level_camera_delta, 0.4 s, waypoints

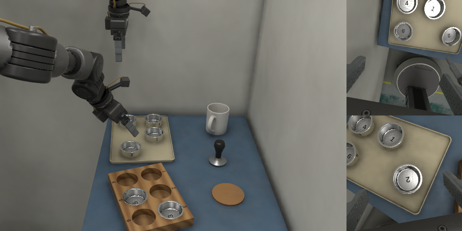R -135 628 1030, 39 85 37, 68 1 -74, 110. L -159 459 1218, 0 100 0, 3 0 -100, 110. Camera 754, 2 50 87, 100 -4 0

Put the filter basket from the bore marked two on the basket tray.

done
